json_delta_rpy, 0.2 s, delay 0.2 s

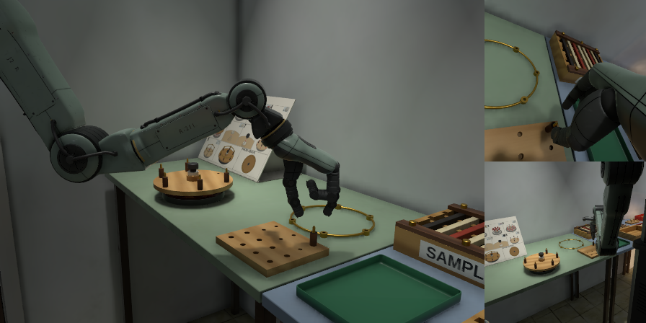R 583 -413 94, 5 -3 -100, 77 -64 5, 22, tips 19 27 148, 20 85 150, 8 52 89, -13 49 79. Base. Camera -20 -947 380, 60 77 -23, 79 -62 1

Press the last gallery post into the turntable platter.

{"arm": {"position": {"x": -0.2, "y": -0.9, "z": -0.2}}}
